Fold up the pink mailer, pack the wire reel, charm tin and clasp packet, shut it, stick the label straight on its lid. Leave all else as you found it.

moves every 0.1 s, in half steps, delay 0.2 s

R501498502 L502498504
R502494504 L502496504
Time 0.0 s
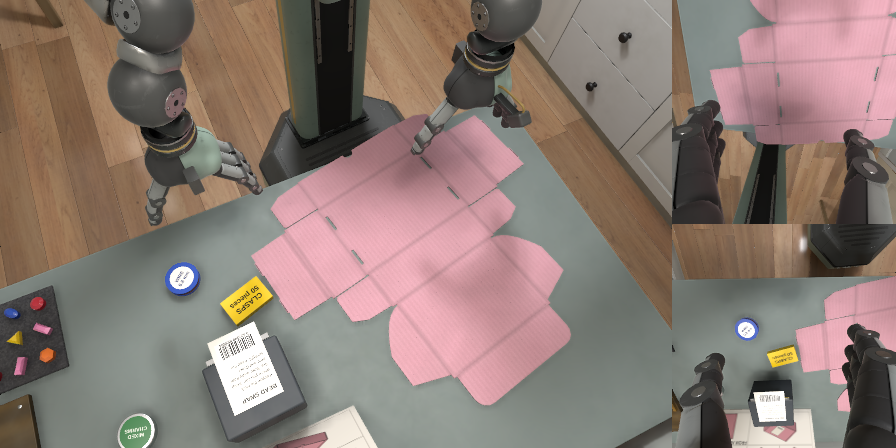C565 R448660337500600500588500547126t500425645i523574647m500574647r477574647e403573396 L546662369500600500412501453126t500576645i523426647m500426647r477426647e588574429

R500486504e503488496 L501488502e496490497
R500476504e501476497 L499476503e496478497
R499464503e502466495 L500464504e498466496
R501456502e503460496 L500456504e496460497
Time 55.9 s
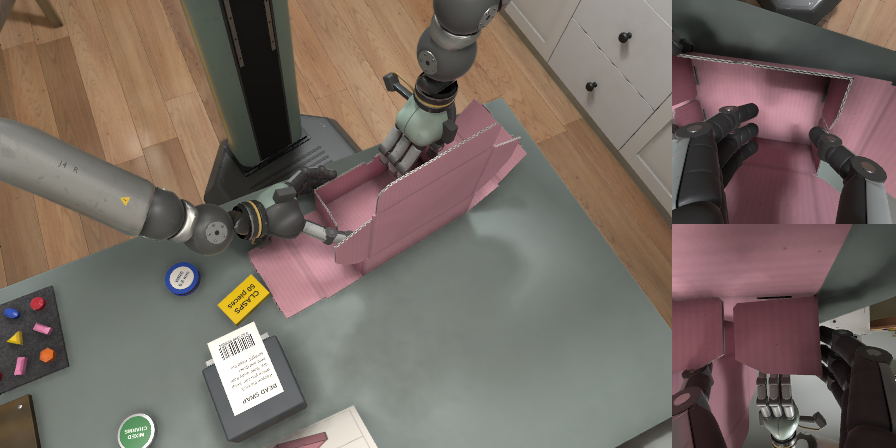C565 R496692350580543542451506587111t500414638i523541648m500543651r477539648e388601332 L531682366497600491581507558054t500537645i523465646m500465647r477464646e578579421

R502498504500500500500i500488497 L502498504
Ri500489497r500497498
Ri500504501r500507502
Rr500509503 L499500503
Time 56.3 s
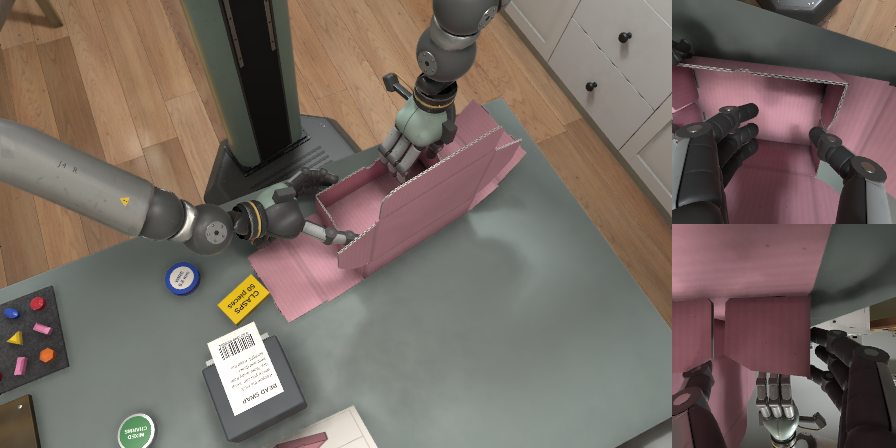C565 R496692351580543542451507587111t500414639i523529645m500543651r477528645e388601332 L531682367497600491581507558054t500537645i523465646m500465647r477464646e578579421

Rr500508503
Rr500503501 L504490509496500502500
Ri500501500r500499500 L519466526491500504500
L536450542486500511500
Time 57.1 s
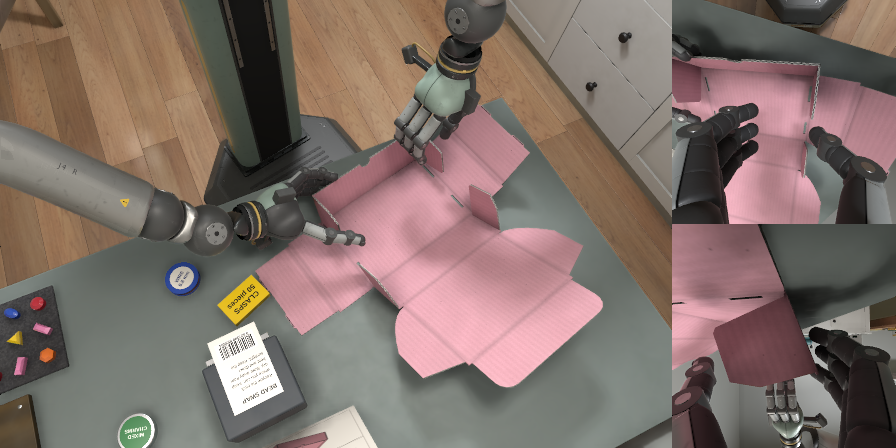C565 R496692351580542542451506587110t500415639i523535647m500543651r477535647e388601332 L540672375487597480580523556054t500537645i523465646m500465647r477464646e595576449

L569484555481502529500
L566498553481502529500
L559514549481502529500
L557526548481502529500
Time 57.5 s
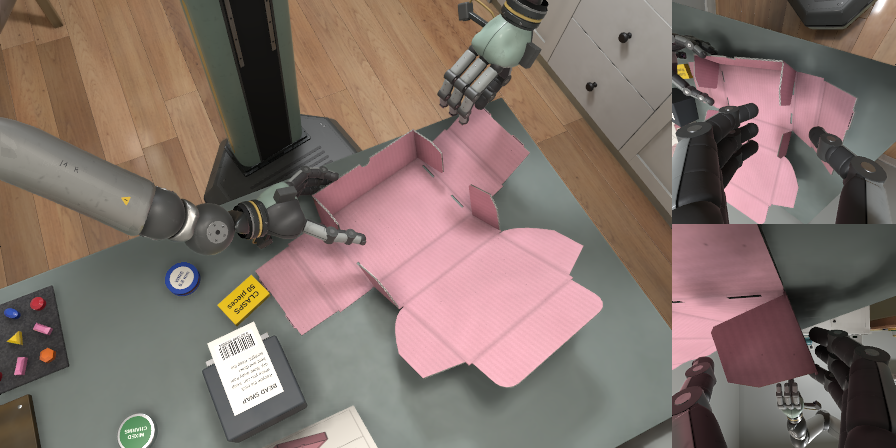C565 R496692351580543542451507587110t500415639i523535647m500543651r477534646e388601332 L553667386468589467574545550054t500537645i523465646m500465647r477464646e601578476

L553534545481502529500
L550544543480502527500
L547558542482500527500
L540570536486500522500e497528495
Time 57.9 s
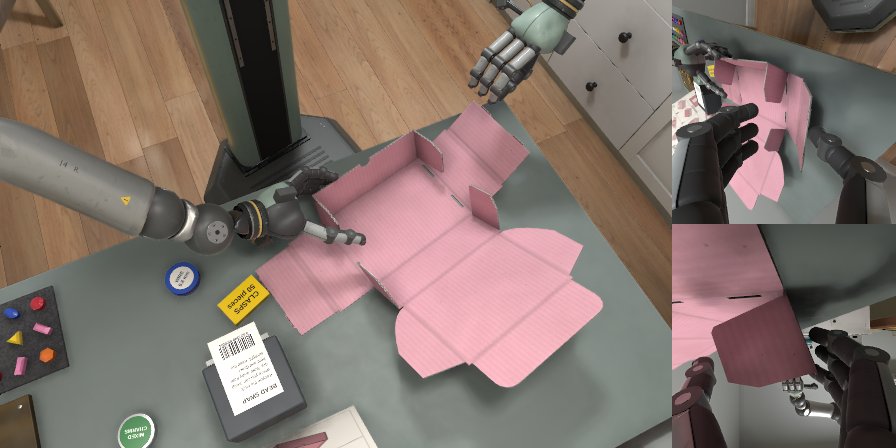C565 R496692351580543542451506587110t500415639i523535647m500543651r477534646e388601332 L567672398447571455560570539054t500537645i523465646m500465647r477464646e599586500

L526586527491500513500
L513578514495500504500
L503542505
L498510501500500500500
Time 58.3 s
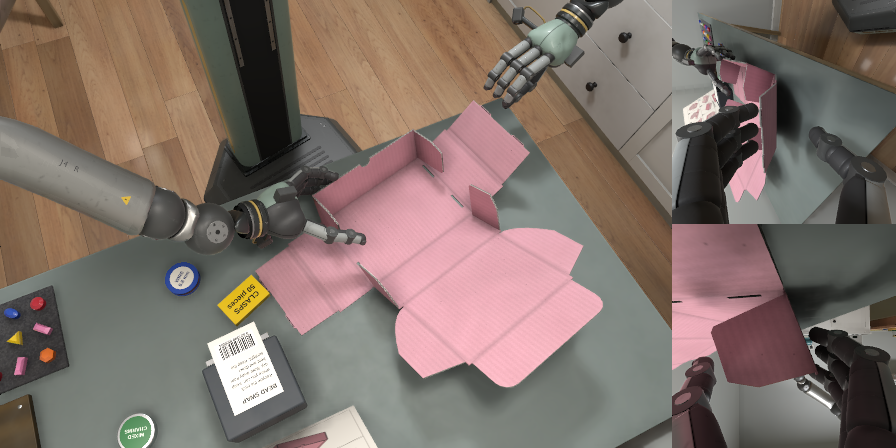C565 R496692351580543542451506587110t500415639i523535647m500543651r477534646e389601332 L574689404437559449549581532054t500537645i523465646m500465647r477464646e598593496

R496498502
hold
hold
hold
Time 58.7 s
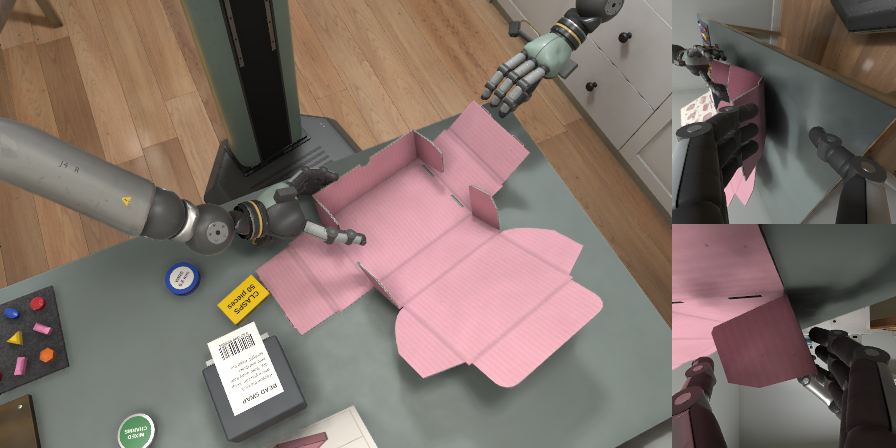C565 R496692351580543542451507587110t500415639i523535647m500543651r477534646e388601332 L574692404437558449549581532054t500537645i523465646m500465647r477464646e598594496

L499498503
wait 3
Rt500507505i500516499m500512497r500517500
Ri500518500m500519498r500518500
Ri500518499m500519497r500518499
